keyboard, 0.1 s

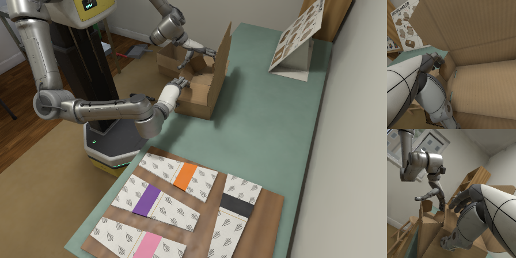R -57 628 714, 35 65 67, 30 -76 58, 67, tips 12 10 134, 25 93 136, 6 93 135, -11 94 131. L 24 668 945, 7 98 -16, -98 3 -22, 104, tips 6 39 115, 24 -143 111, 6 -142 112, -11 -143 108. Base. Camera 1525, 0 76 65, 100 0 0

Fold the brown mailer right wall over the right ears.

R> a5 f1 w3 x2 L> w3 e2
